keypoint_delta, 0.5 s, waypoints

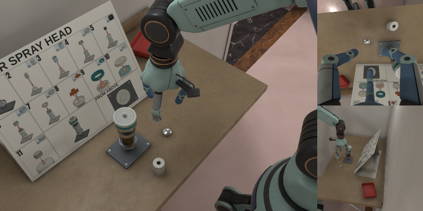R 11 641 507, 0 100 1, -97 0 -25, 66, tips 0 -41 146, 36 20 147, -35 20 146. Base. Camera 790, 0 79 61, 100 0 0

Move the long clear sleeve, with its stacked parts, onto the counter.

R427438464506499501497500498t500500500i500500500m500500500 B500500500
